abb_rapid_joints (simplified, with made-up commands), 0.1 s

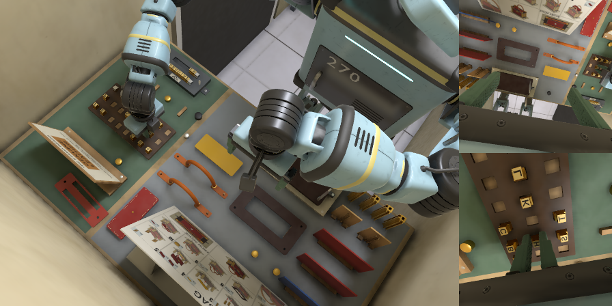R joints 70 62 -81 89 76 -71 120, 445 -415 31, 1 1 -100, -100 2 -1, 13. L joints 117 -2 -81 65 -78 104 -110, 459 -60 398, 0 0 -100, 0 -100 0, 110. Torso joints 506. Base. Camera 729 6 1115, -33 -16 -93, -62 78 9
T_ROB_R: MoveAbsJ [70.4,62.0,-81.4,89.5,76.4,-71.2,119.8], v10, fine, tool0;
T_ROB_R: g_MoveTo 13.4;
T_ROB_L: MoveAbsJ [117.0,-2.3,-81.5,65.3,-77.9,103.8,-109.6], v10, fine, tool0;
T_ROB_L: g_MoveTo 110.0;
Set_torso [506.0];
Set_base [0.0,0.0,0.0];

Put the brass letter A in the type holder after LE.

T_ROB_R: g_MoveTo 0.0;
Set_base [-0.2,-0.2,0.0];
